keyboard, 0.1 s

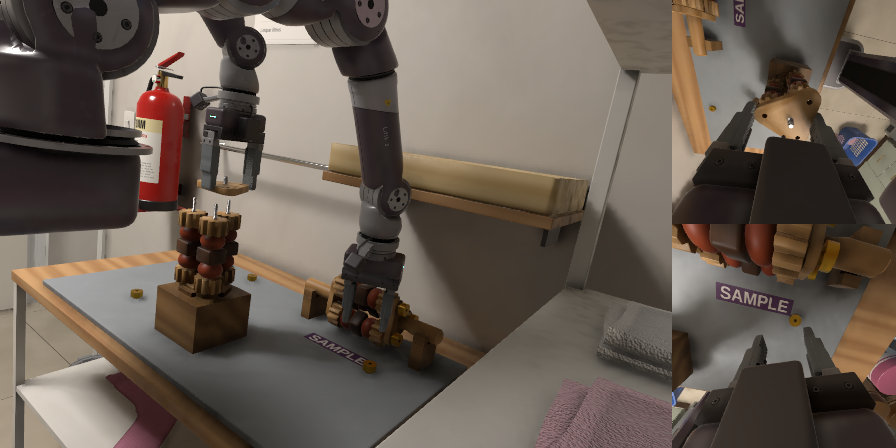R 94 295 730, 2 99 13, 97 1 -25, 54. L -173 103 785, -1 100 0, -62 0 -79, 78. Base. Camera 405, 3 19 98, 99 -14 0

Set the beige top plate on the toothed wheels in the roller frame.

R> d5 f6 L> d1 f1 s1 x6
